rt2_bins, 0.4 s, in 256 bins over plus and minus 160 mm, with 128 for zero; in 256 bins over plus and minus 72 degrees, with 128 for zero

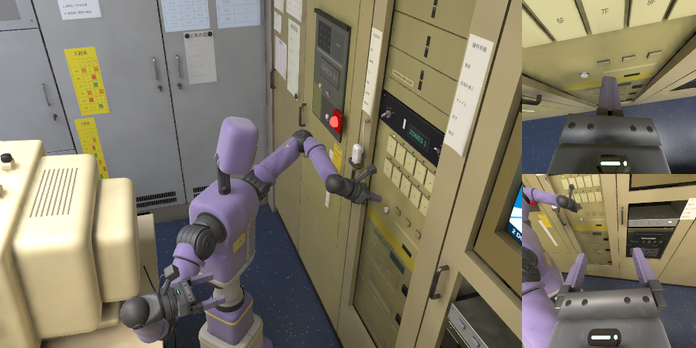R 227 -335 1324, 55 83 -7, 83 -56 2, 68. L 411 349 1207, 68 58 -46, 54 -81 -21, 0. Camera 686 -863 2078, -44 72 -54, 86 51 -2

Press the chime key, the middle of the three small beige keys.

0 128 128 128 128 128 128 0 172 121 74 107 125 130 254
